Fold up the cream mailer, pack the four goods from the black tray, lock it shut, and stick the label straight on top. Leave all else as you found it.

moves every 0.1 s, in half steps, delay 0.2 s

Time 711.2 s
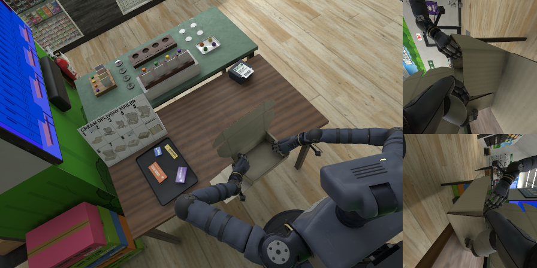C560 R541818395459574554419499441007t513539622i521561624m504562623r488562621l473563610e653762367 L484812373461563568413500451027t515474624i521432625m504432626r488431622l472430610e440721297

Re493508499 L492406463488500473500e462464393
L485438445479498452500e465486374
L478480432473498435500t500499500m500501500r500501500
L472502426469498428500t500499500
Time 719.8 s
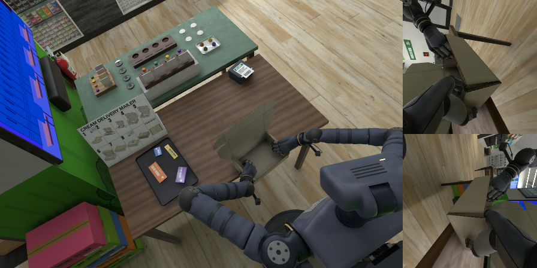C560 R541819395459574554419499441007t512540622i521561624m504562624r487562621l473563610e653763367 L491817361450575543426489434032t515470624i521423625m504423625r488426622l472424609e443720302

L494502501510516485500t500492498i500506499m500502499e472538426
L496502500509516486500t500492498i500507499r500502500e478538428
L496502502505510493500t500491497m500501500r500502500
L497502504t501490497i500507499m500502500l500501500
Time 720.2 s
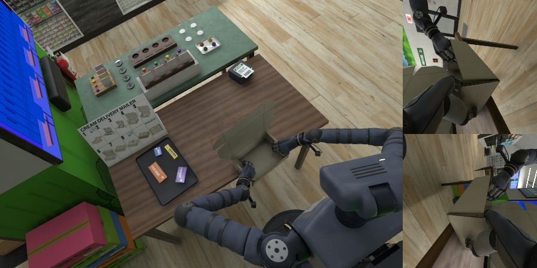C560 R541819395460574554419499441007t512540622i521561624m504562624r487562621l473563610e653763367 L490816361460574554419499441028t516468623i521424625m504426624r488428622l472426609e437728289

Lr500502500
L500502504499500498500t501489497i500507499m500502500r500502499
Lt501487496i500508499m500502500r500502499l500501500
Lt501486496r500502500
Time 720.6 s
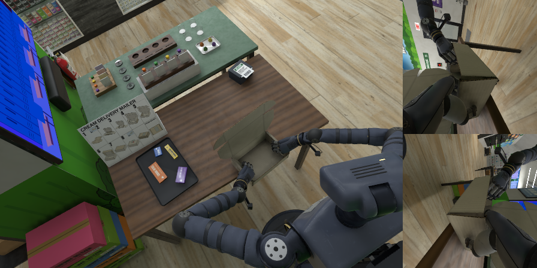C560 R541819395460574554419499441007t512540622i521561624m504562624r487562621l473563610e653763367 L490817360465574557417503444024t516466623i521426625m504428624r488430622l472427609e436731283

Lt501485495i499508499m500502500l501502500
Lt501484495i499508499m500503500
Lt502483494i499509498m500503499r500502500l500502500
Lt502481493i500510498m500503499r500502499l500502500
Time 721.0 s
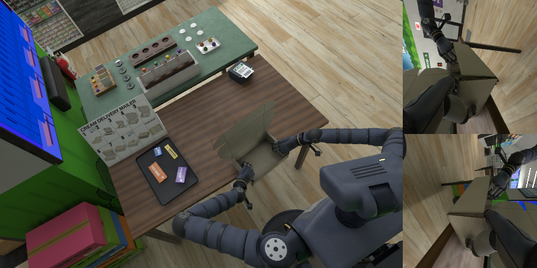C560 R541819395460574554419499441007t512540622i521561624m504562624r487562621l473563610e653763367 L489817360465574557417504444019t515464623i521429625m504430624r488432621l472428609e436731283

Lt502480492i500511497m501504499r500503499l500502500
Lt503479491i500511497
Lt503478491i500512497
Lm500504499
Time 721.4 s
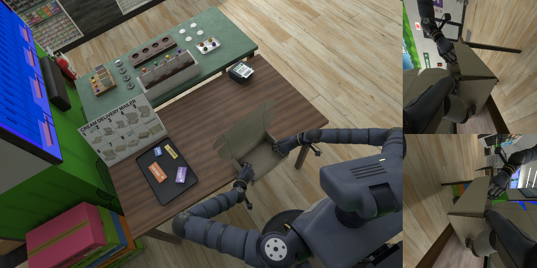C560 R541819395460574554419499441007t512540622i521561624m504562624r487562621l473563610e653763367 L489817360465574557417504444018t515463623i521430625m504431624r488434621l472430609e436731283

Lt503477490
Lt503475489i499512497m500505499r500502500l500501500
Lt503475488
Lt503474488i499511497m500505498r500503500l500502500
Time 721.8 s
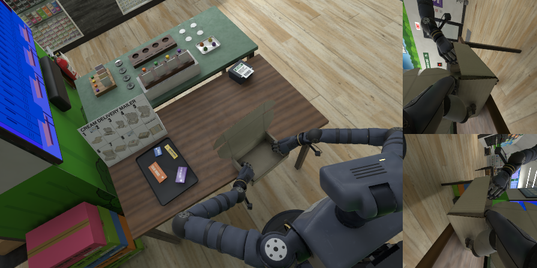C560 R541819395460574554419499441007t512540622i521561624m504562624r487562621l473563610e653763367 L489817360465574557417504444014t516462622i521432624m504433624r488434621l473431609e436731283

Lm500504499r500504499
Li500507498m500504499r501505499
Ll500501500
hold
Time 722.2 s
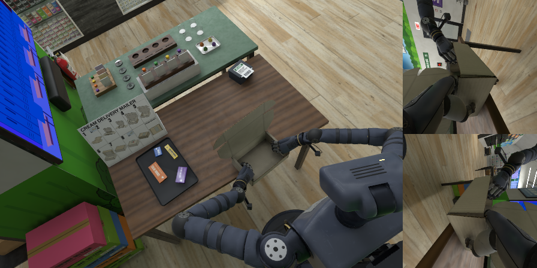C560 R541819395460574554419500441007t512540622i521561624m504562624r487562621l473563610e653763367 L489817360465574557417503444008t515459622i521437624m504435623r487435621l472433609e436731283

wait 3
R501508486499502498500 L501500497500502500500
R501500472499506498500 L494500489498504501500r500505498
R501500459500510500500 L492500484497506504500e493502474
R501500454500510500500 L493500479499506503500
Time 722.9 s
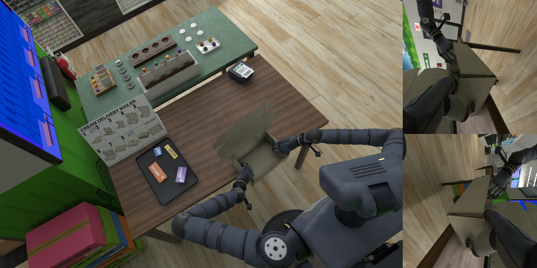C560 R541819394461574555418500442007t512539622i522561624m504562624r487562621l473563610e653763366 L489817360465574557416503445008t515458622i521436624m504436624r488435621l472433609e435730282

R500500457500510500500 L493500479498506501500
R498500467500508500500 L495500487498506501500t504476488i500509498m500505498l500501500e495498482
R499500480 L499500494e498502488
R498500492500502500500 Le501502497
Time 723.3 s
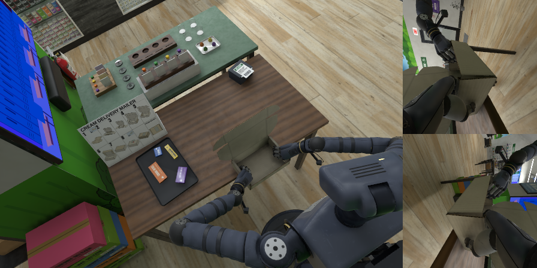C560 R542818385466574558414500449007t513539622i522561624m504562624r487562621l473563610e655770357 L486817355466574558414500450008t516458622i521436624m504436624r488436621l472434609e434730275

R498500496 L503500501
hold
B501500500
B507500500
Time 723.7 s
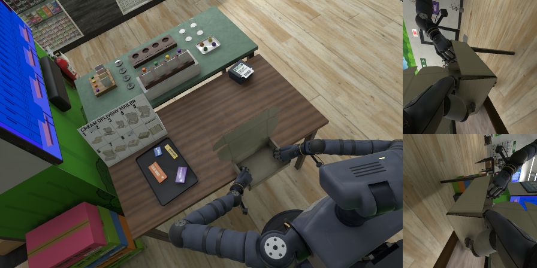C560 R542818385467574558414501450007t513539622i522561624m504562624r487562621l473563610e655770356 L486817355467574558413500450008t516459622i521436624m504436624r488436621l472434609e434730275

B519500500
B533500500
B545500501
Rt504524488 B553500501
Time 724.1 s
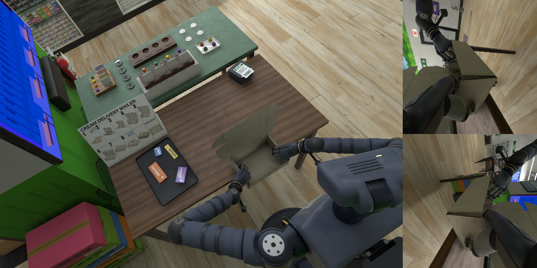C560 R540818389467574559413501450007t513540622i522561624m504562624r487562621l473563610e653770359 L484816359467574559413500450008t516459622i521436624m504436624r488436621l472434609e432730278

B558500501
B561500501
B559500500
B554500500
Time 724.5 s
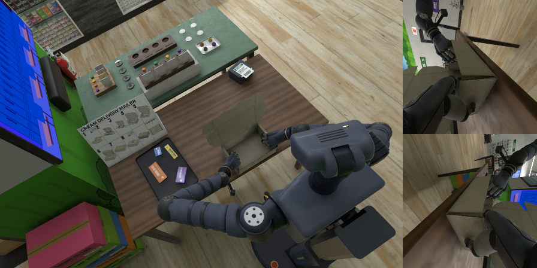C560 R528818410467574558413501450007t513540622i522561624m504562624r487562621l473563610e642770379 L472817380467574558413500450008t516459622i521437624m504436624r488436621l472434609e421730297

B546500500
Li499508498 B536500500
B523500500
B510500500
